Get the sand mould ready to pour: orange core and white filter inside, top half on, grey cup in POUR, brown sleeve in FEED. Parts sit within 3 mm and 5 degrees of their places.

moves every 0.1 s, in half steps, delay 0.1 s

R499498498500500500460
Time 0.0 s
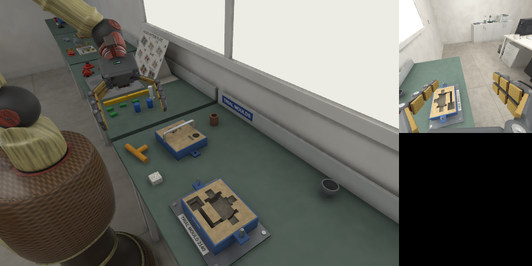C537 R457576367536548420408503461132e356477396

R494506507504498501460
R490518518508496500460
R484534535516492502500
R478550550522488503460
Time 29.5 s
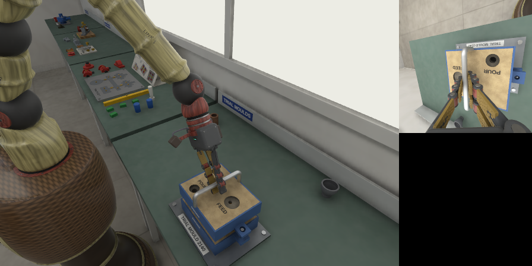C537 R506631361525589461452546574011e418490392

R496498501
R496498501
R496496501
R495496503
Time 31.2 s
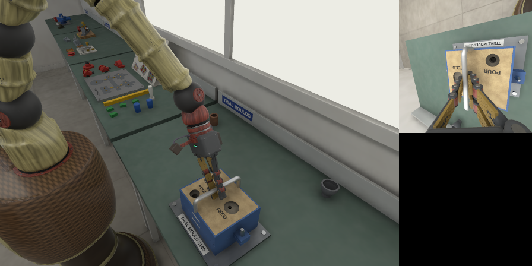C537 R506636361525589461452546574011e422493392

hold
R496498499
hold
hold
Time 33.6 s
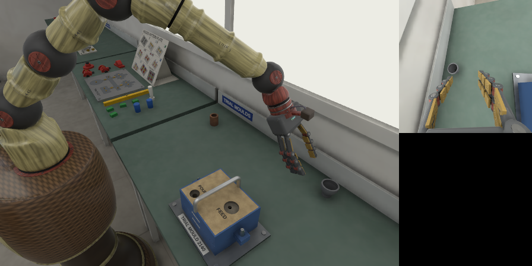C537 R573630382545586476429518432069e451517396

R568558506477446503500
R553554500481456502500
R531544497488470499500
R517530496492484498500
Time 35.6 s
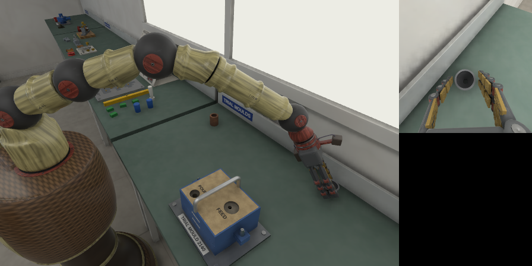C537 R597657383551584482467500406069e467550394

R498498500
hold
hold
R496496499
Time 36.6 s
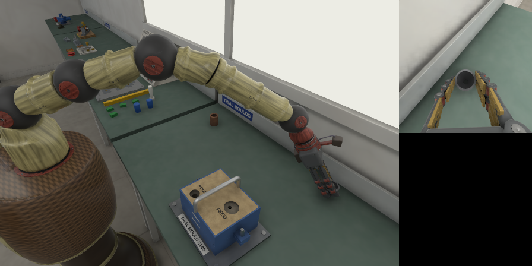C537 R597657383551584482467500406052e467551394

R468438497500504500500
R446428494500508502500
R426424491501510502500
R412426488503512505500
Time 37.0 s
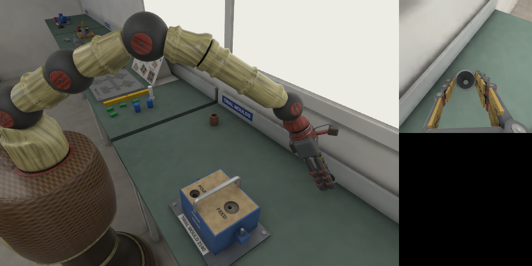C537 R589645381551584480463500407052e463538395

R407430486503514505500
R403436485501514506500
R400442487501514506500
R398442486501514506500
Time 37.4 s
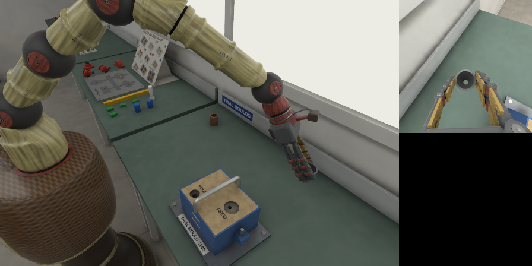C537 R570631378547585477455500411052e450517394

R396444486503512505500
R395448486503512505500
R393452485503514505500
R391456485503514507500
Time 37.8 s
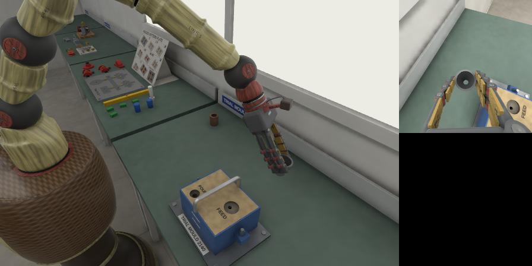C537 R548621375543587474447501415052e435501394

R391460485501514506500
R391464485501514504500
R389470484503514505500
R387476484503512505500
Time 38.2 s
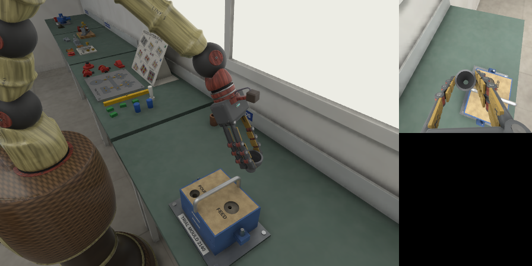C537 R526613372538588471439501421052e418489394

R385486483503512505500e437462498
R385498483503514505500
R391520485503514505500
R400544487503514505500
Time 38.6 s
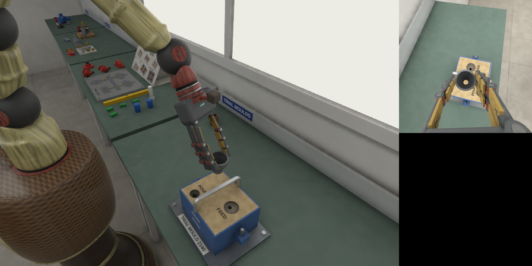C537 R502611368534589470432501427052e403480394

R424560490501512504500
R452566495501510504500
R476560498
R490542500502504500500
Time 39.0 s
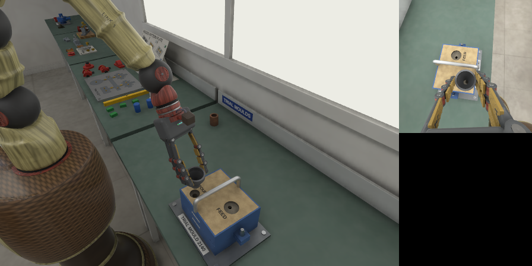C537 R488625366529590469426500432052e401481393

R494518499
R494502501500500500500
R494496501
hold
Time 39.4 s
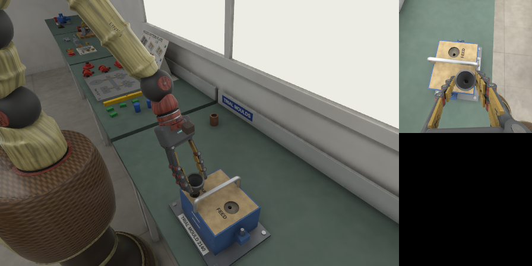C537 R488629366528591469426500433052e405483393

hold
R499500498
R497504495498498500500
R497506495
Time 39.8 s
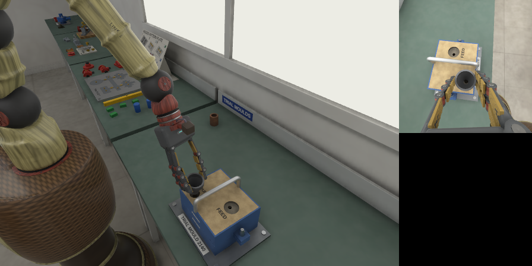C537 R488630366528591469426500433052e405483393

R497506497
R499504498
R499502496
R497500497497500497500
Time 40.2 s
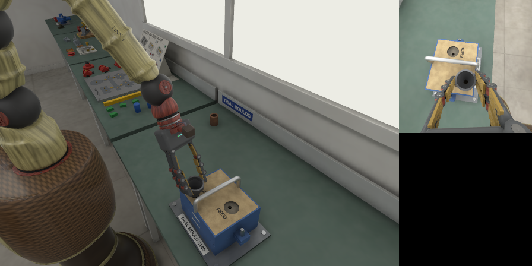C537 R488631365529590468426499432052e406484392

R493502503492500492500
R490502506488500489500
R490504506490500489500
R493504504492500492500
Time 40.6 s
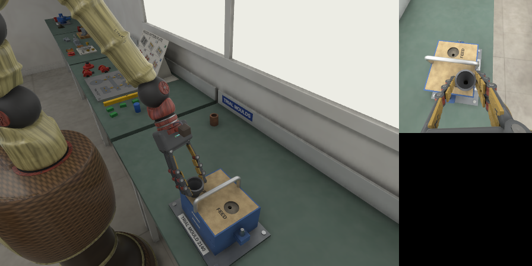C537 R487633366534586463427500432052e405486394

R493506504493500494500
R495506503
hold
R496500499500500500500
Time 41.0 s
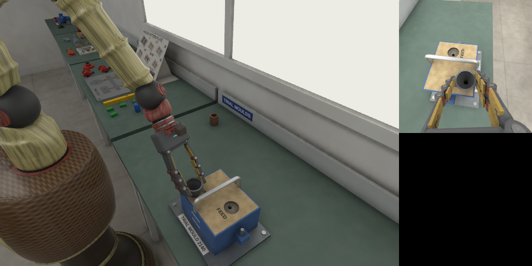C537 R487634367537583459426500432052e403489396

hold
hold
R498498500500500500510
hold
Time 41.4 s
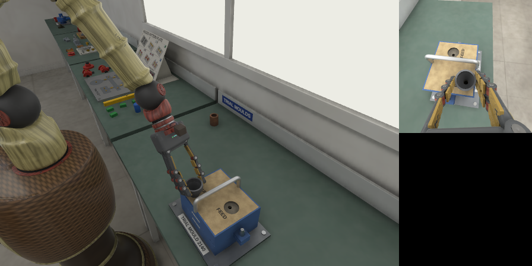C537 R487634367537583459426500432052e403489396

hold
R496496499
R496496499
hold
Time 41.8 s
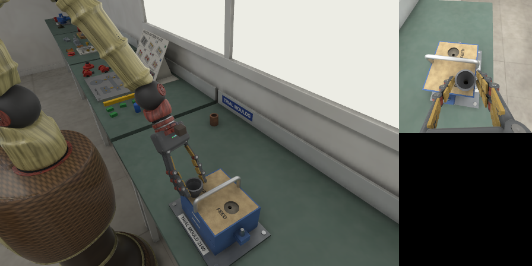C537 R487634367538583459427500432062e403489396

hold
hold
R490482508
R485466519
R484454541500496500500
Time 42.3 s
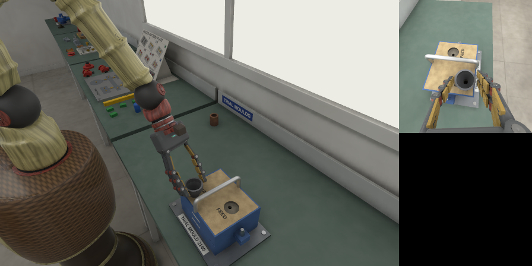C537 R486633367537583459426500432062e402488396

R489454563500492500495
R500468588500486500500
R506486604501480502500
R513498612501478502500
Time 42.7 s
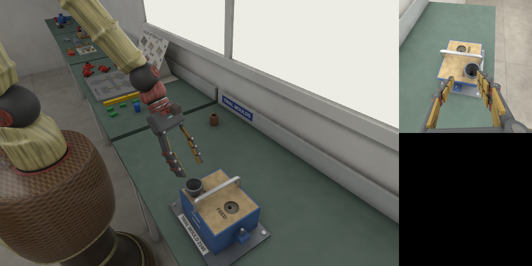C537 R484625380540583461430500428062e395483400

R512500614502476500500
R512504614502476500500
R510506613504474501500
R512510614504474501500
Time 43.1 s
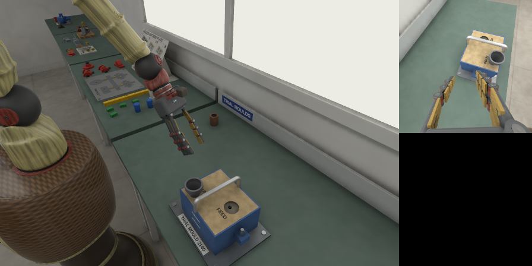C537 R487625404545583468443499418057e396484408

R513510612502476500500
R515512612502476500500
R514514614502476500500
R514514614502476500500
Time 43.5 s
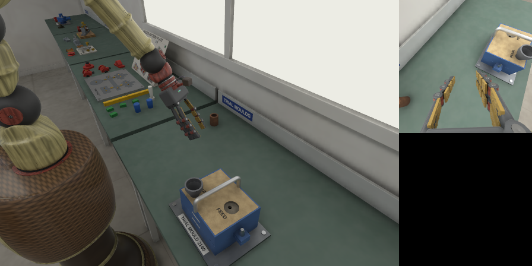C537 R490628428549584476458499409057e400486416

R515516612502474500500
R515518610503474503500
R515520610503476503500
R517522611502476500500
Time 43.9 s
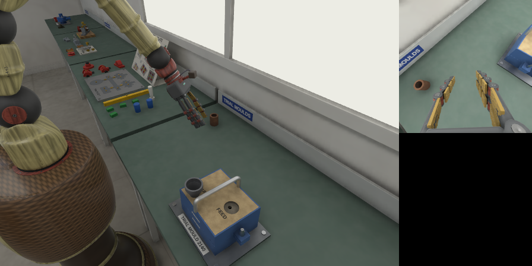C537 R493632452551585485474498403057e405490426

R517524611502476500500
R518528609502474500500
R519530605502476500500
R517534592502478500500
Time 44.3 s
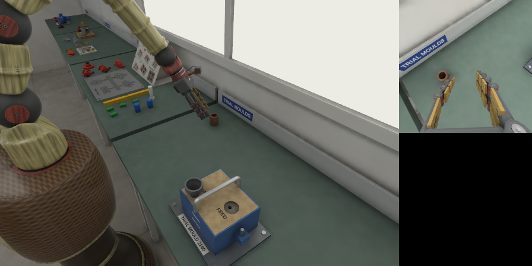C537 R497637475552585494491498400057e410497437

R517534576502482500500
R515534551502486500500
R512528529
R504516509
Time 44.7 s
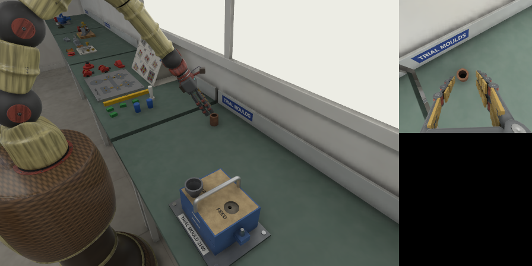C537 R500645492551586501504498400057e416504446

R501502502502498499500
R499496498
hold
hold
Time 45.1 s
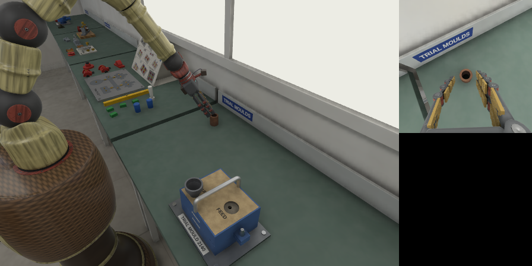C537 R501647493552586502506499400057e417506447

hold
hold
R499498498
hold
hold
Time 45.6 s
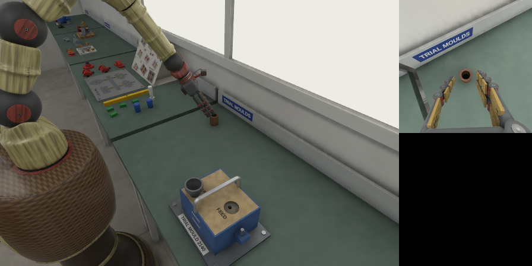C537 R501648493552586502506499400057e417506447

hold
R502512499502502500500
R507530497
R515538497
R519534498
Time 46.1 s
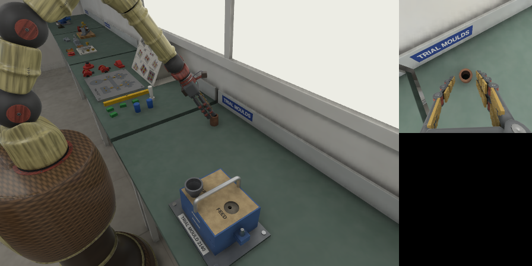C537 R502651493551586502505500400057e419509448

R515526497
R511518498500500500478
R506506499
R502502499
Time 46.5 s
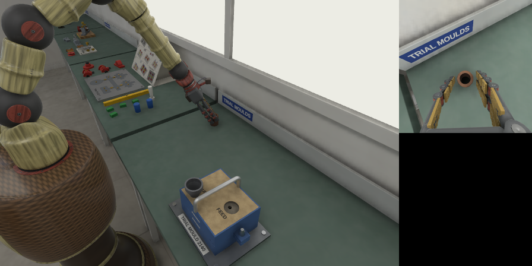C537 R506658493551586502505500400057e423514449

R499500498500500498500
hold
R496496499
hold
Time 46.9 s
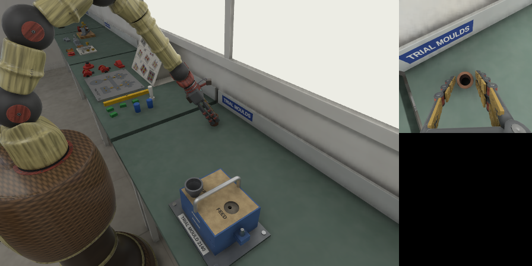C537 R506658493552586502505500400051e423515450

hold
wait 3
R497496497500500500490
hold
hold
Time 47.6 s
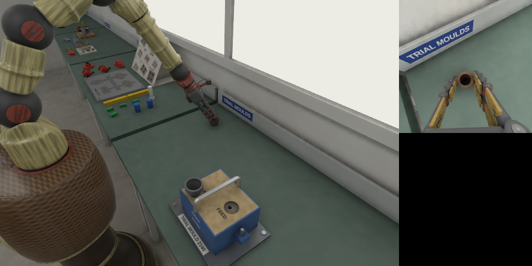C537 R506658493552586502505500400041e423515450

R498496500
hold
hold
hold
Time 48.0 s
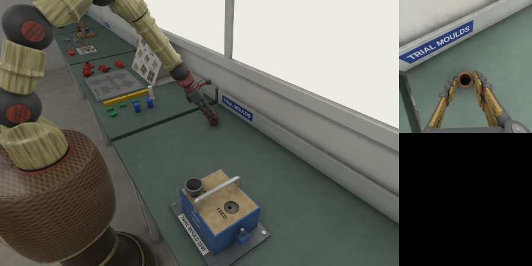C537 R506658493552586502505500400041e423515450

R497478493
R499458485500502500500
R500440467500506500500
R501434445500510502500
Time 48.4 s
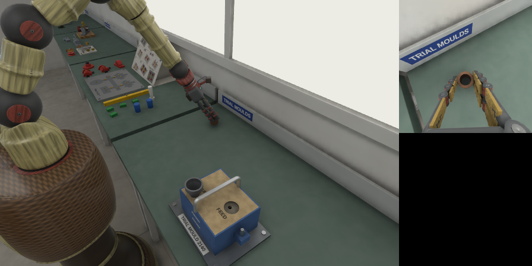C537 R506654492552586502504500400040e422512448

R501430424500514502500
R502430412500518502500
R503434406500518502500
R504438402500518502500
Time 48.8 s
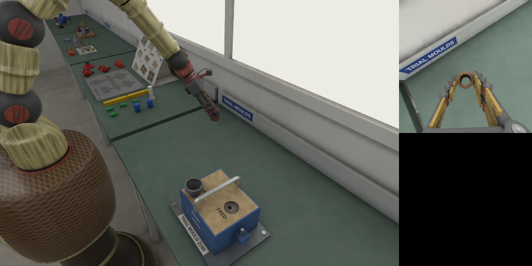C537 R507640478551586498495500400040e418501438

R503440400500518502500
R501442398500518502500
R501444398498518501500
R503446398498520501500
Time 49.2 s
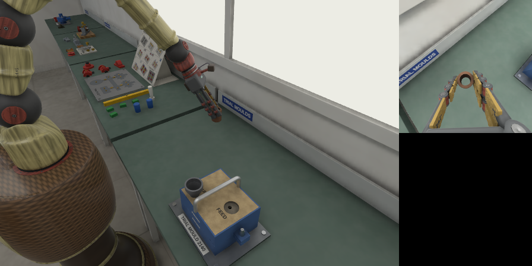C537 R508628457549587492483501402040e412491426

R504450396500520502500
R502452394500518502500
R502454394500518502500
R500454393500518502500
